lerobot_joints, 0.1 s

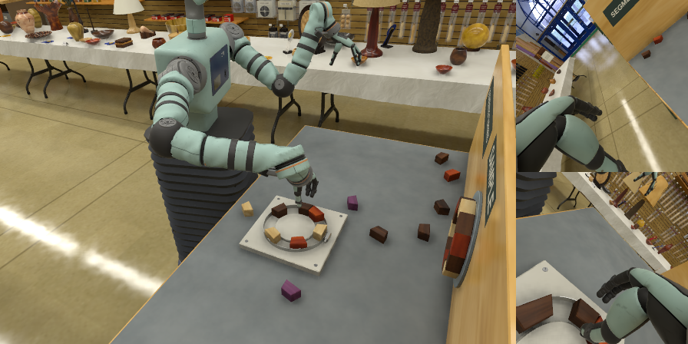R joints 35 83 -37 84 144 -79 -50, 450 -424 69, -1 -1 -100, 35 94 -1, 41, tips 12 12 104, 17 66 105, 4 66 105. L joints 65 -15 32 112 43 -163 48, 520 210 238, 0 0 -100, -100 0 0, 81, tips 13 10 103, 18 -89 104, 3 -90 105. Torso joints 284. Base. Camera 552 -1176 676, -24 79 -56, 97 24 -8
{"right_j1.pos": 34.8, "right_j2.pos": 82.8, "right_j3.pos": -37.3, "right_j4.pos": 83.6, "right_j5.pos": 144.1, "right_j6.pos": -78.6, "right_j7.pos": -49.8, "right_grip.pos": 51, "right_thumb_x.pos": 12.4, "right_thumb_y.pos": 12.2, "right_thumb_z.pos": 104.2, "right_index_x.pos": 17.2, "right_index_y.pos": 65.9, "right_index_z.pos": 105.1, "right_middle_x.pos": 3.8, "right_middle_y.pos": 66.5, "right_middle_z.pos": 104.9, "left_j1.pos": 64.6, "left_j2.pos": -14.8, "left_j3.pos": 32.4, "left_j4.pos": 112.1, "left_j5.pos": 43.4, "left_j6.pos": -162.9, "left_j7.pos": 48.0, "left_grip.pos": 100, "left_thumb_x.pos": 12.8, "left_thumb_y.pos": 10.3, "left_thumb_z.pos": 103.3, "left_index_x.pos": 17.8, "left_index_y.pos": -89.0, "left_index_z.pos": 104.3, "left_middle_x.pos": 3.5, "left_middle_y.pos": -89.5, "left_middle_z.pos": 105.2, "t1.pos": 283.6, "forward.pos": 0.0, "left.pos": 0.0, "turn_left.pos": 0.0}

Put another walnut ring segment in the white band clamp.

{"right_j1.pos": 31.5, "right_j2.pos": 90.1, "right_j3.pos": -38.0, "right_j4.pos": 91.7, "right_j5.pos": 140.9, "right_j6.pos": -63.4, "right_j7.pos": -41.9, "right_grip.pos": 51, "right_thumb_x.pos": 12.5, "right_thumb_y.pos": 12.3, "right_thumb_z.pos": 104.2, "right_index_x.pos": 17.2, "right_index_y.pos": 66.0, "right_index_z.pos": 105.0, "right_middle_x.pos": 3.8, "right_middle_y.pos": 66.6, "right_middle_z.pos": 104.8, "left_j1.pos": 64.5, "left_j2.pos": -14.8, "left_j3.pos": 32.4, "left_j4.pos": 112.1, "left_j5.pos": 43.4, "left_j6.pos": -162.9, "left_j7.pos": 48.0, "left_grip.pos": 100, "left_thumb_x.pos": 12.8, "left_thumb_y.pos": 10.3, "left_thumb_z.pos": 103.3, "left_index_x.pos": 17.8, "left_index_y.pos": -89.0, "left_index_z.pos": 104.3, "left_middle_x.pos": 3.5, "left_middle_y.pos": -89.5, "left_middle_z.pos": 105.2, "t1.pos": 283.9, "forward.pos": 0.1, "left.pos": -0.2, "turn_left.pos": 0.0}
